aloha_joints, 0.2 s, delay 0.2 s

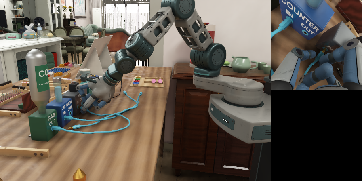R joints 53 -74 35 106 27 8 124, 681 -94 30, 58 -26 -77, -40 -91 0, 18, tips 0 -17 158, 21 0 125, 0 20 157, 23 0 99. Torso joints 519. Base. Camera 616 820 380, -14 -95 -29, -99 15 0
[0.918, -1.284, 0.606, 1.854, 0.468, 0.138, 2.157, 0.11, 0.000, -0.017, 0.158, 0.021, 0.000, 0.125, 0.000, 0.020, 0.157, 0.023, 0.000, 0.099, 0.519, 0.000, 0.000, 0.000]

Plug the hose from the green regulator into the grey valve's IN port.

[0.918, -1.284, 0.606, 1.854, 0.468, 0.138, 2.157, 0.13, 0.000, -0.015, 0.158, 0.021, 0.000, 0.125, 0.000, 0.027, 0.157, 0.024, 0.000, 0.098, 0.519, 0.000, 0.000, 0.000]
